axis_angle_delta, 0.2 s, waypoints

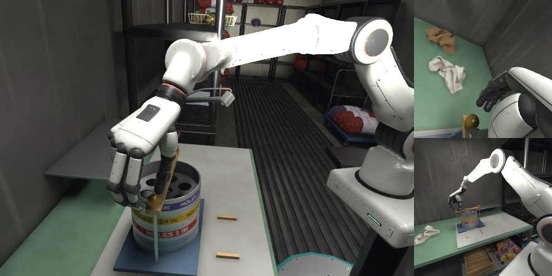R 820 97 239, 6 6 -100, 74 67 8, 45, tips 21 33 177, 34 99 178, 9 100 178, -14 57 93, -30 55 85. Base. Camera 817 531 571, -23 -87 -43, -97 23 6

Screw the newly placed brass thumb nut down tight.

position: -0.6 0.0 -0.2; rotation: -0.07 0.05 1.00 14.0; gripper: 4.1; thumb: 0.0 0.3 0.0; index: 0.0 -0.2 0.0; middle: 0.0 -0.3 0.0; ring: 0.0 0.0 -0.1; little: 0.1 0.0 -0.1
base: 0.0 0.0 0.0
